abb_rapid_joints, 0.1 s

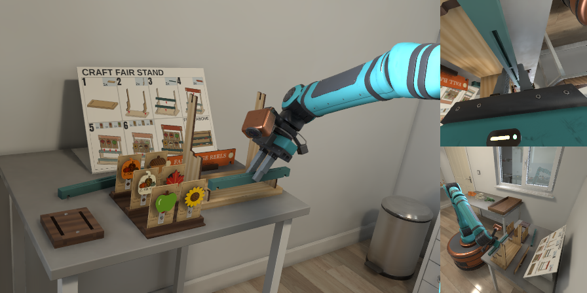R joints -5 10 105 34 78 -118, 677 178 80, -22 53 -82, -93 -37 0, 19. Camera -310 552 518, 91 -25 -33, -22 -97 13
MoveAbsJ [-5.2,10.1,105.0,33.9,78.5,-117.7], vmax, fine, tool0;
g_MoveTo 19.5;

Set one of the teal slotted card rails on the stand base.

MoveAbsJ [-6.4,12.9,101.4,34.4,78.4,-116.5], vmax, fine, tool0;
g_MoveTo 0.0;
